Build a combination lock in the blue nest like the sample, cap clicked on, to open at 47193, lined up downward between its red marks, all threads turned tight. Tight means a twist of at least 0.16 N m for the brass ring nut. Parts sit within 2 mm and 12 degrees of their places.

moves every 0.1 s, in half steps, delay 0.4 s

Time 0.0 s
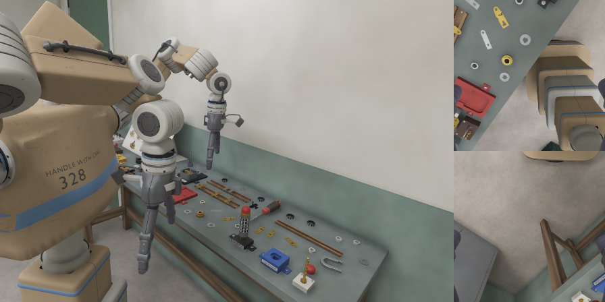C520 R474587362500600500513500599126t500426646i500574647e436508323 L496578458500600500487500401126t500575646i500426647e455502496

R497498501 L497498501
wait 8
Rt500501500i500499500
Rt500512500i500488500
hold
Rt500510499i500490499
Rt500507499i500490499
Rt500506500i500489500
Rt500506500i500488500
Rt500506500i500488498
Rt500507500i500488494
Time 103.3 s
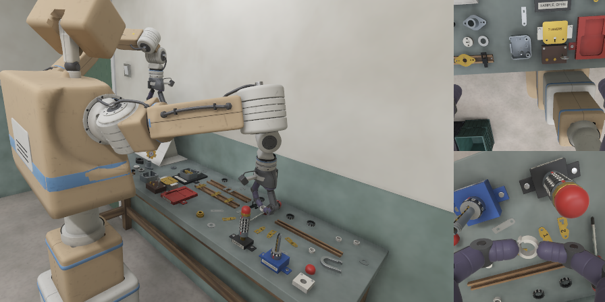C520 R538610431507599509461495592014t500483630i500514630e518524377 L428563545500600500571500430126t500575646i500426647e374492539

hold
hold
R496498501499500498500
hold
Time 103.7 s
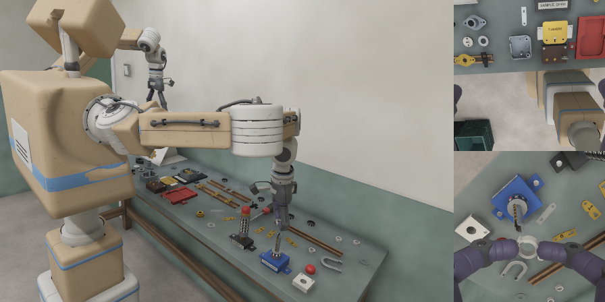C520 R547610417511599513493488599014t500483630i500514630e514530363 L428563545500600500571500430126t500575646i500426647e374492539

R496496499
hold
hold
hold
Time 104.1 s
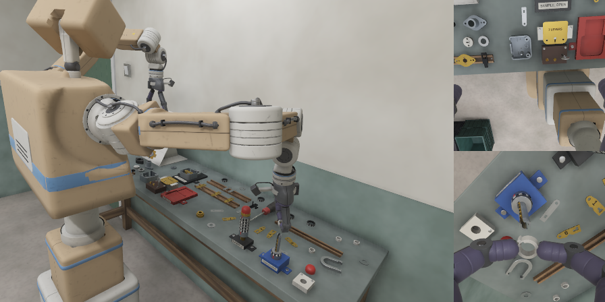C520 R548610417512599512495488599014t500483630i500514630e514530363 L428563545500600500571500430126t500575646i500426647e374492539

hold
R498514499496502501500
R496532499492502502500
R496536501492500502500
R496526501494500502500
R496514499
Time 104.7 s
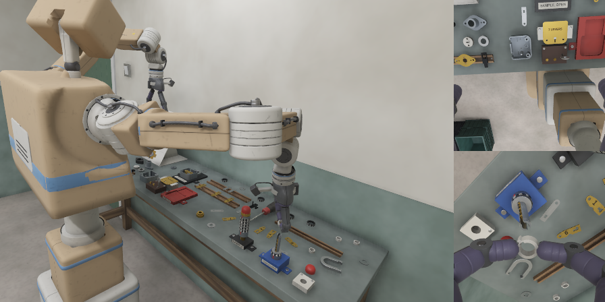C520 R548610417512598512495488599014t500483630i500514630e514530362 L428563545500600500571500430126t500575646i500426647e374492539

R496504499
R498500499
hold
R498498501
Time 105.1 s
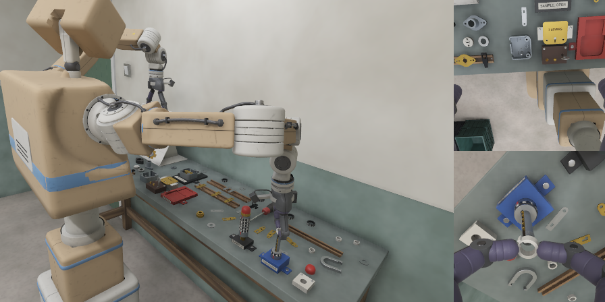C520 R547617417510599507496493600014t500483630i500514630e516531367 L428563545500600500571500430126t500575646i500426647e374492539

R499498502
R499496502497500503500
R498496501491500506500
R498498501488500509500
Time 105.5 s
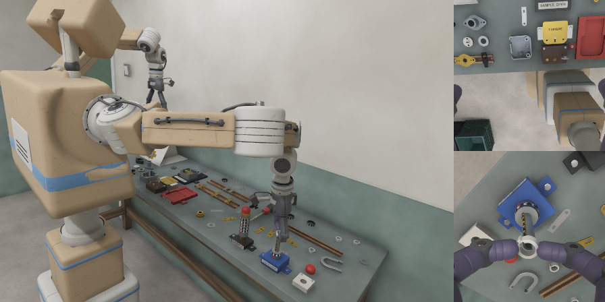C520 R548619416510599507496493600014t500483630i500514630e516531367 L428563545500600500571500430126t500575646i500426647e374492539

R496500501487500512500
R496500501489500511500
R498500499489500511500
hold
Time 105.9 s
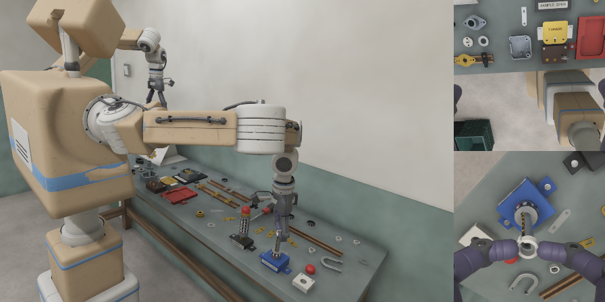C520 R548619417508600504496496600014t500483630i500514630e517530370 L428563545500600500571500430126t500575646i500426647e374492539

R496496501
hold
hold
R496510499
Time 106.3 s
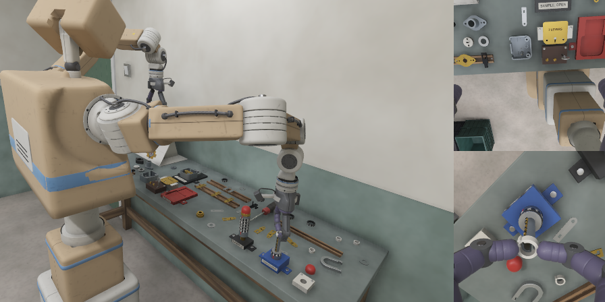C520 R548619416499600495496505600014t500483630i500514630e519529379 L428563545500600500571500430126t500575646i500426647e374492539

R496526499
R498538499
R498540501500500500500e505514517
R496534501
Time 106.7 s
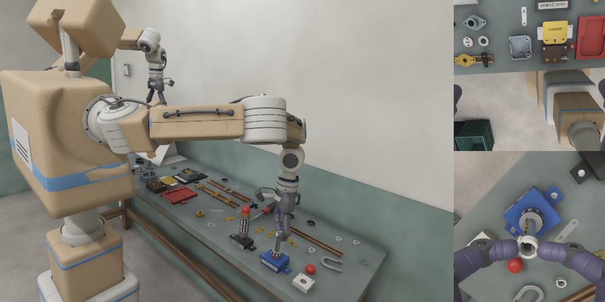C520 R548619417498600495496505600014t500483630i500514630e520529380 L428563545500600500571500430126t500575646i500426647e374492539

R496528499
R498520499e502524508
R498512499t500504498i500496500
hold
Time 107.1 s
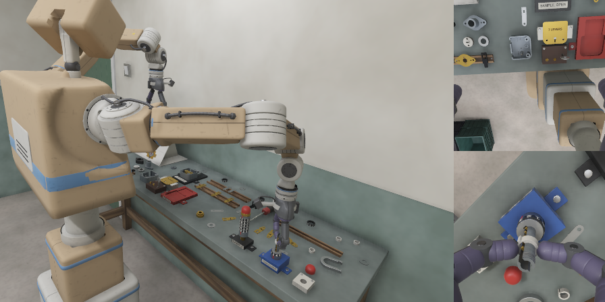C520 R548627417498600494496506600014t500483630i500514630e520532382 L428563545500600500571500430126t500575646i500426647e374492539

hold
hold
hold
Rt500502499i500498499
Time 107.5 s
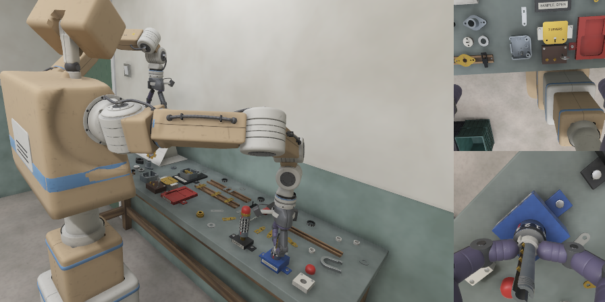C520 R548633416498600494496506600014t500483630i500514630e521536383 L428563545500600500571500430126t500575646i500426647e374492539

Rt500501500i500499500
Rt500498500i500502500
Rt500495500i500504500
Ri500504500
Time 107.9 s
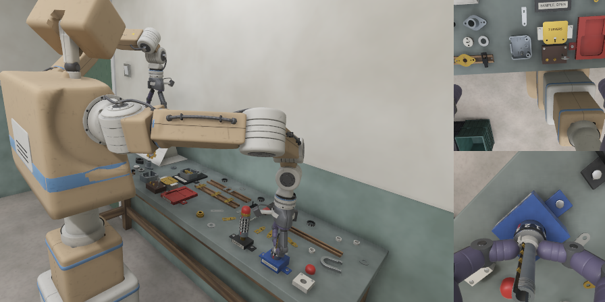C520 R548632417498600494496505600014t500483629i500514631e521536382 L428563545500600500571500430126t500575646i500426647e374492539

Rt500498500
Ri500503501
Rt500501500
Ri500503501
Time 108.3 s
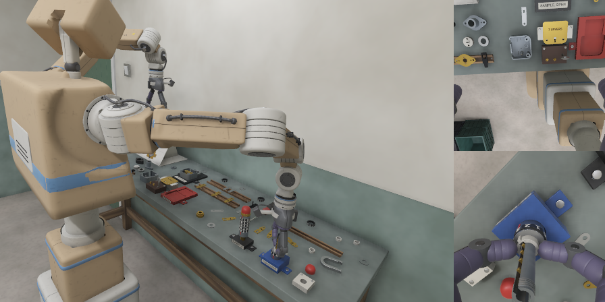C520 R548633416498600494496505600018t500481630i500515630e521536382 L428563545500600500571500430126t500575646i500426647e374492539

hold
hold
Ri500502501
hold
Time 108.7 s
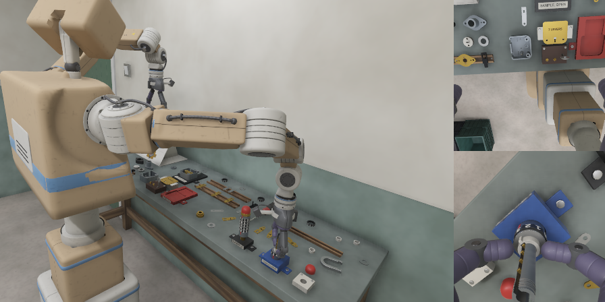C520 R548633416498600494496506600022t500479630i500518630e521536382 L428563545500600500571500430126t500575646i500426647e374492539

hold
R496474501t500491500i500513501
R496448501i500515501
R498422501i500509500
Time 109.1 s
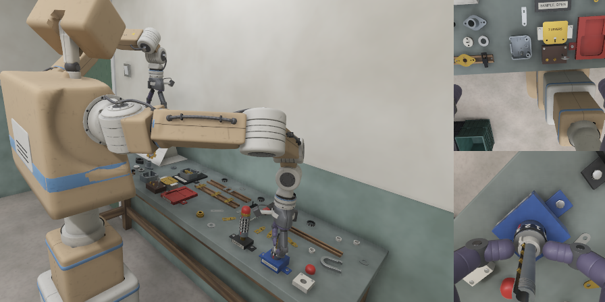C520 R548633416498600494496506600023t500479630i500519630e521536382 L428563545500600500571500430126t500575646i500426647e374492539

R495408503i500501500
R481410530500496500500e495450520
R469422560500492500500e497450542
R454452591501490498500e499462565
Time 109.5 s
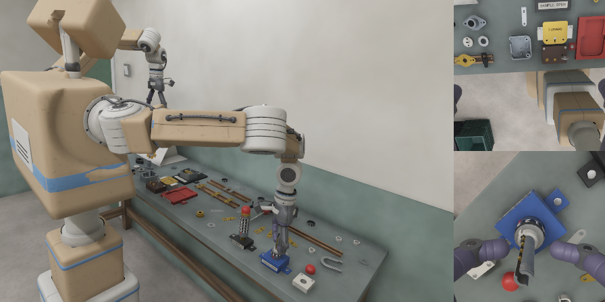C520 R548628417498600495496505600038t500473630i500528631e520534381 L428563545500600500571500430126t500575646i500426647e374492539

R443480613503488497500e498470583
R441496619504486499500e495478595
R439498620504484499500
R439498620504484499500
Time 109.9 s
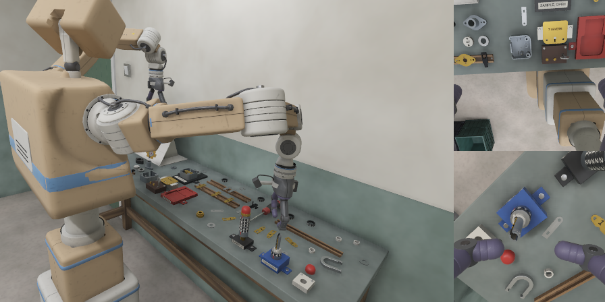C520 R545610423499600495493505600042t500470630i500529631e519524383 L428563545500600500571500430126t500575646i500426647e374492539

R438498622505484497500
R439498620505486497500
R439498620503486497500
R441498620503486497500e443506611
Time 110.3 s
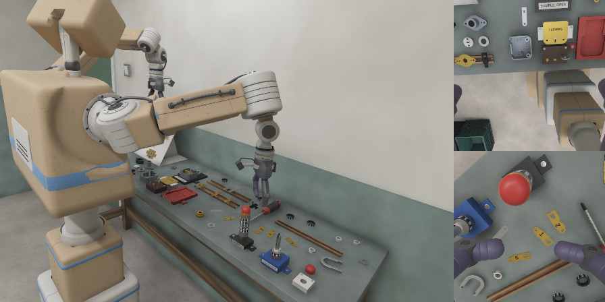C520 R533608447501600497483504599042t500470630i500529631e518519401 L428563545500600500571500430126t500575646i500426647e374492539

R441498618505484497500e432506608
R444498608505486497500
R454496591503488497500
R466496567503492497500
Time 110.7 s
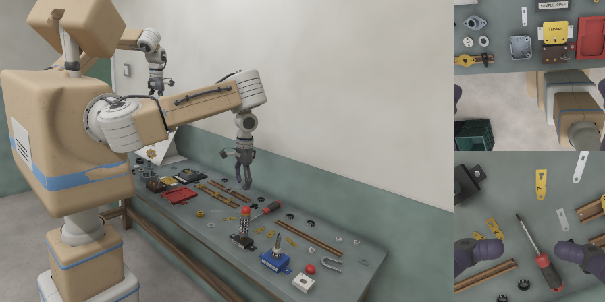C520 R521608474504600499473502596042t500470630i500529631e511520424 L428563545500600500571500430126t500575646i500426647e374492539

R478498541504494499500
R488498518
hold
hold
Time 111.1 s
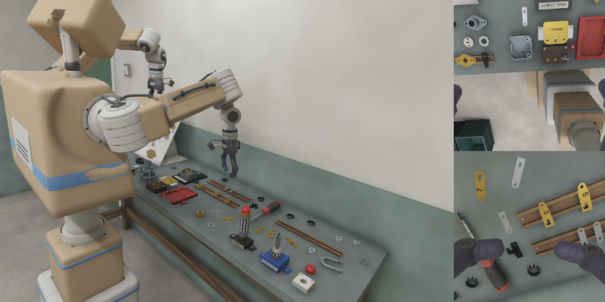C520 R510608498506600501463501593042t500470630i500529631e496522445 L428563545500600500571500430126t500575646i500426647e374492539

hold
hold
hold
R500498494
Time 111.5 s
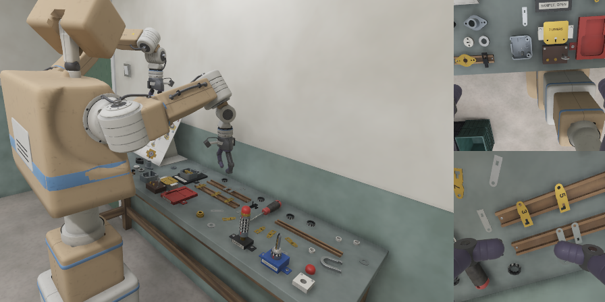C520 R507608504506600503461500592042t500470630i500529631e491524450 L428563545500600500571500430126t500575646i500426647e374492539

R502498491
hold
R499498496
hold
hold
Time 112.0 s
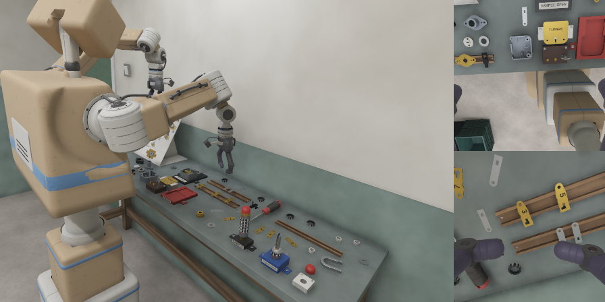C520 R507608504506600503461500592042t500470630i500529631e491524449 L428563545500600500571500430126t500575646i500426647e374492539

B503503500
R498498494 B510509500
B518516500
B524522500
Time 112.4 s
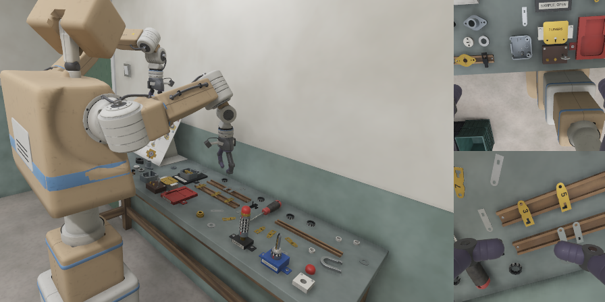C520 R507608503506600503461500592042t500470630i500529631e492524449 L428563545500600500571500430126t500575646i500426647e374492539

B529527499
R496496499499500498500 B535531499
B538534500
B539536500
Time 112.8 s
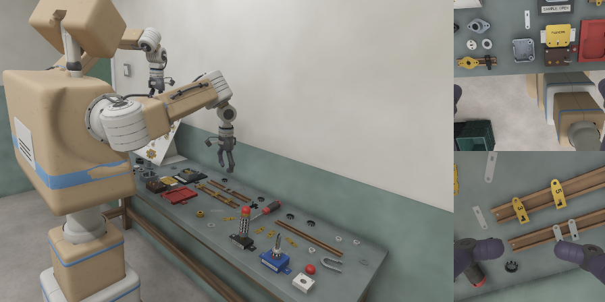C520 R508608508506600503461499592042t500470630i500529631e492524455 L428562549500600500571500430126t500575646i500426647e374492544

B538535500
B535532500
B532529500
B527525499
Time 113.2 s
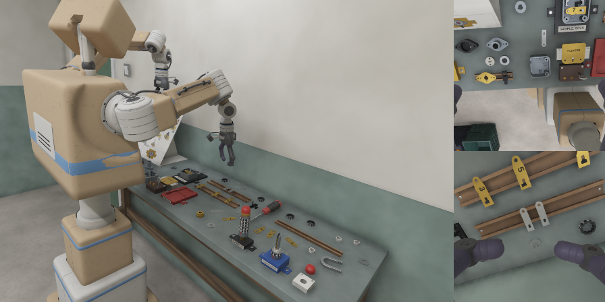C520 R508608527507600503461500592042t500470630i500529631e492524473 L429563569500600500571500430126t500575646i500426647e375492563

B521519499
B513512500
hold
hold
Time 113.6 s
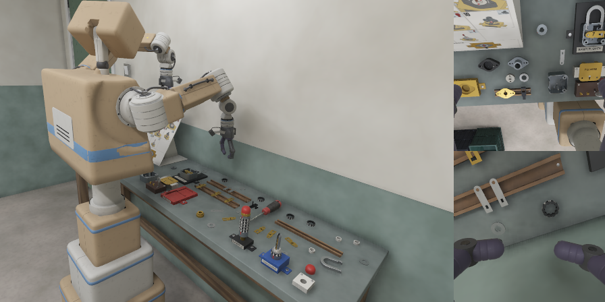C520 R509608548507600503461500592042t500470630i500529631e493523494 L430563590500600500571500430126t500575646i500426647e375492583

hold
R499516496
R498538499
R499558498
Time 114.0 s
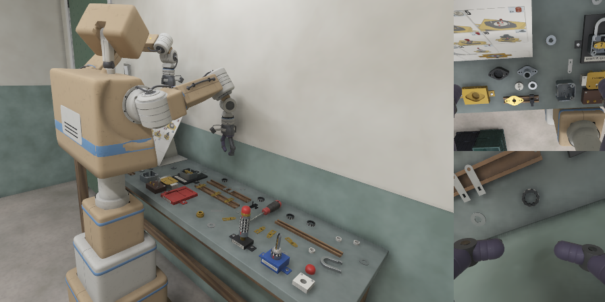C520 R509608557507600503461500592042t500470630i500529631e494523502 L430563599500600500571500430126t500575646i500426647e376491592

R498568494
R498576492
R500570494
R498558494
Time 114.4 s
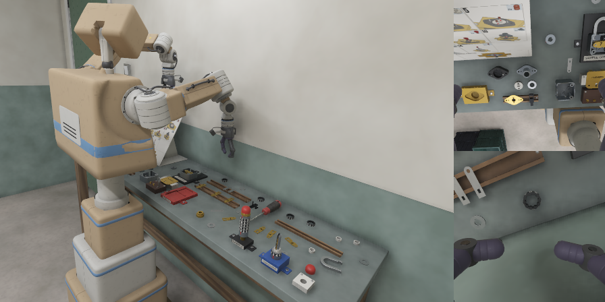C520 R509612556507600503461500592042t500470630i500529631e494526502 L430563598500600500571500430126t500575646i500426647e376492592

R498540494502500499500
R497518497
hold
hold
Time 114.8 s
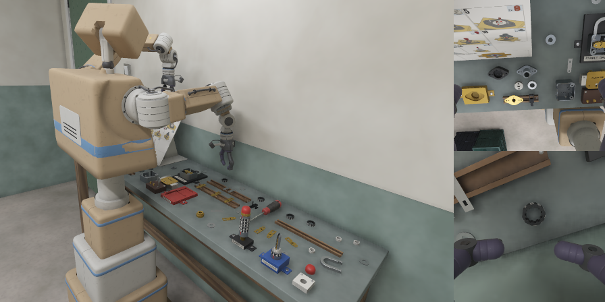C520 R509628555506600502461500592042t500470630i500529631e494536504 L430563598500600500571500430126t500575646i500426647e376492592

hold
hold
hold
hold
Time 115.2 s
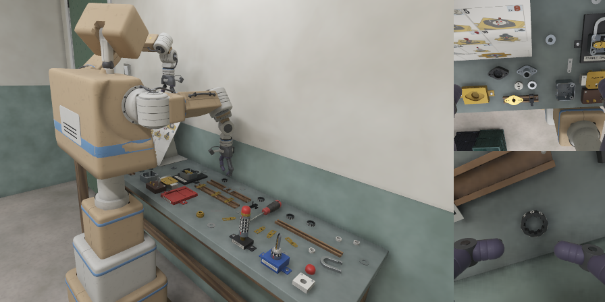C520 R509633555507600503461500592042t500470630i500529631e494540504 L430563598500600500571500430126t500575646i500426647e376492592

R498496499
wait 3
R497508497500478500500
R495520497500454500500
R495530497500438500500e497526505
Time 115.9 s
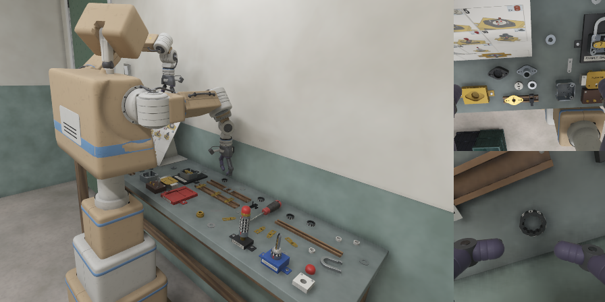C520 R509633556507600503461500592042t500470630i500529631e494540504 L430563598500600500571500430126t500575646i500426647e376492592

R496532499500436500500e493532506
R498532499500452500500e489534505
R498528499502472499500e491534506
R499520498502490499500
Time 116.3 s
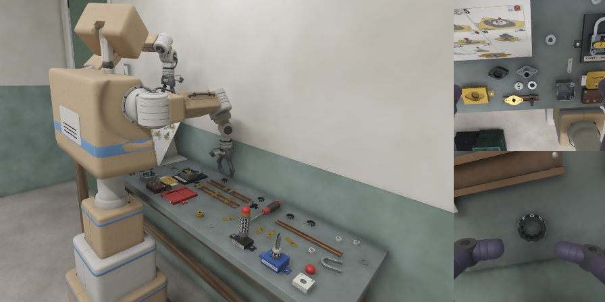C520 R509636556506600504442500581042t500470630i500529631e494541504 L430563598500600500571500430126t500575646i500426647e376492592

R499512496
hold
R499500496
hold
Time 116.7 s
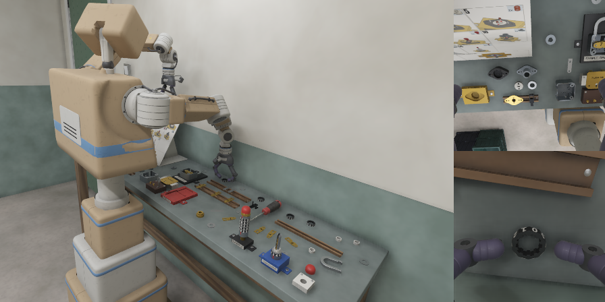C520 R508643557504600506420500560042t500470630i500529631e493547505 L430563598500600500571500430126t500575646i500426647e376492592

hold
Rt500507500i500495500
hold
hold
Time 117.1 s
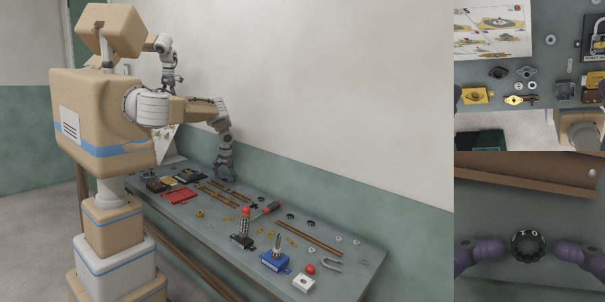C520 R508645557504600506420500560041t500470630i500528630e492549505 L430563598500600500571500430126t500575646i500426647e376492592

Ri500496501
Ri500496501
Rt500501501i500496501
Rt500498500i500500501
Rt500500499i500498499
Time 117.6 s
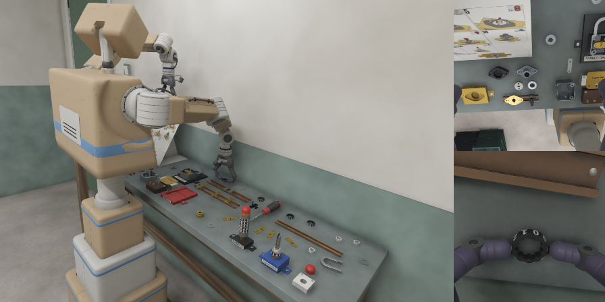C520 R509645557504600506420500560031t500477630i500525630e492549505 L430563598500600500571500430126t500575646i500426647e376492592

Rt500502499i500496498
Rt500502499
Rt500503500i500495499
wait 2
R496474495t500503499
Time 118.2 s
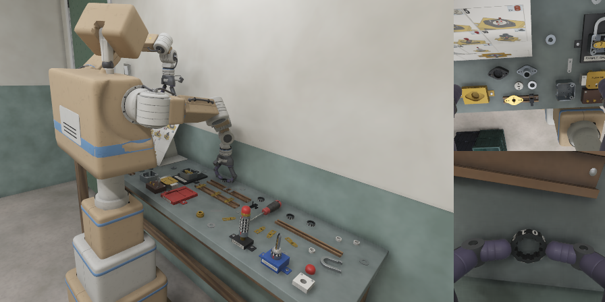C520 R508645557504600506420500560028t500477629i500521630e492549505 L430563598500600500571500430126t500575646i500426647e376492592

R496448495
R501420496
R500404494
R498394492
R498394486499498502500
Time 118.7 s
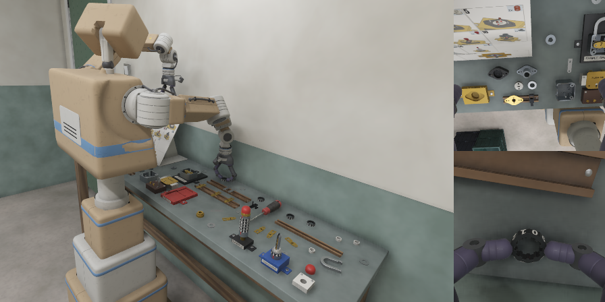C520 R508642557504600506420500560026t500477630i500520630e493548505 L430563598500600500571500430126t500575646i500426647e376492592

R502400462499492502500
R506416432498484501500
R511446397498476501500e561446411
R517474373496468501500e566462391
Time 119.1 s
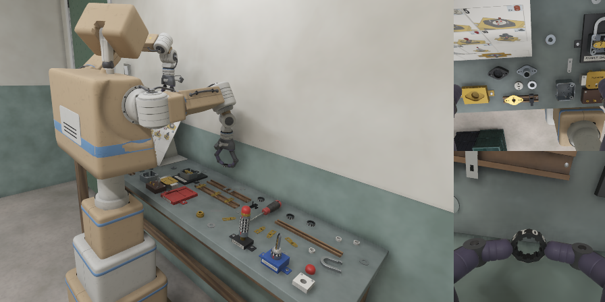C520 R508622556504600506420500560026t500478630i500521630e497535501 L430563598500600500571500430126t500575646i500426647e376492592

R516494363497466503500e561484384
R517500358497466503500e552492378
R515502357497464503500e540494373
R514500361497466503500
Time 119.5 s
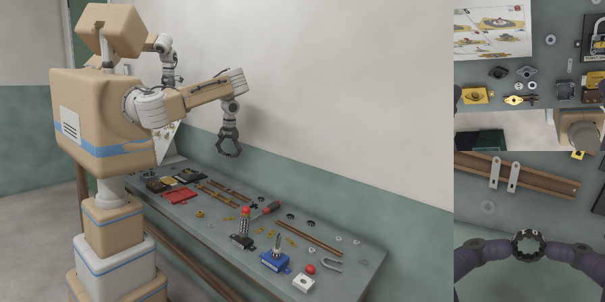C520 R510607541504600506413500549026t500478630i500521630e507521487 L430563598500600500571500430126t500575646i500426647e376492592

R515500357499466502500
R515500357498464501500
R514500361496464501500
R515500365496466501500
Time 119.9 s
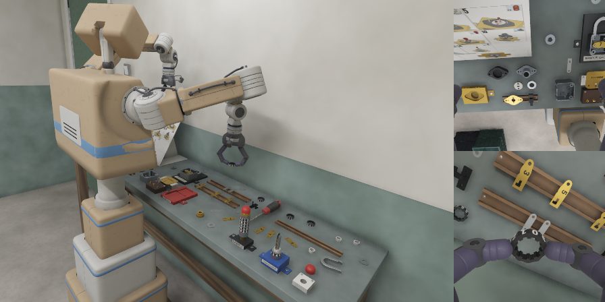C520 R514607512501600506403500525026t500478630i500521630e518518461 L430563598500600500571500430126t500575646i500426647e376492592

R514500378499470502500
R510500392498474501500e467540403
R505500420498480501500e470518438
R502500448496486501500e481500468
